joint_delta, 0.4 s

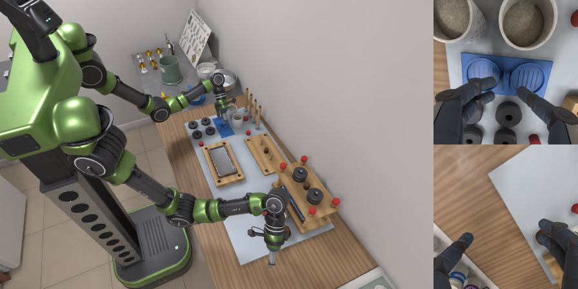R joints 29 24 94 -43 -110 -109, 496 -531 131, 1 0 -100, 46 89 1, 94, tips 0 -56 145, 12 55 147, -12 55 147. L joints 7 29 75 41 -106 91, 633 219 68, 0 0 -100, -4 -100 0, 30, tips 0 24 145, 12 -23 146, -12 -23 146. Torso joints 616. Base. Camera 230 -763 1085, 22 61 -76, 92 -38 -4

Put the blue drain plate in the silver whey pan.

R500500500500500500471t500517500i500485500m500485500 L499500452491533465488t500493500i500507500m500507500 B500500500
